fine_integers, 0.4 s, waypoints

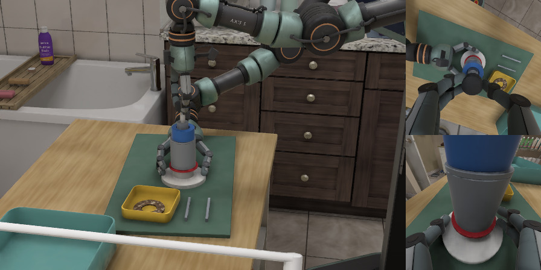R 659 46 34, 33 85 -41, 94 -32 10, 84, tips 0 -51 146, 12 50 146, -12 50 147. L 659 50 205, 0 0 -100, 13 99 0, 26, tips 0 21 144, 12 -21 145, -12 -22 146. Base. Camera 1071 1344 757, -30 -85 -42, -94 34 0
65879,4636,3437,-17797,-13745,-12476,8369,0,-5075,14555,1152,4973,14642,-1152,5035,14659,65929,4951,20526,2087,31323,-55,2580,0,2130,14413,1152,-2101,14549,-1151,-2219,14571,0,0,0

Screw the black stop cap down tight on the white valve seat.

65729,4549,2477,-17888,-13871,-12399,8487,0,-5214,14571,1151,5060,14658,-1151,4939,14689,66244,4973,20117,15756,27225,11,1105,0,-761,13017,1152,175,13654,-1152,238,13670,8,5,-2
